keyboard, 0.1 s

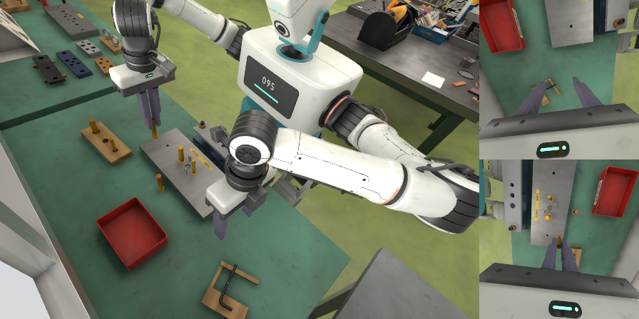R -175 471 503, -1 100 0, -72 0 -69, 12. L 50 504 247, 0 100 0, 72 0 69, 72. Base. Camera 647, 9 76 64, 99 -12 0

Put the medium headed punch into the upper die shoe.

R> d23 f1 s7 x12
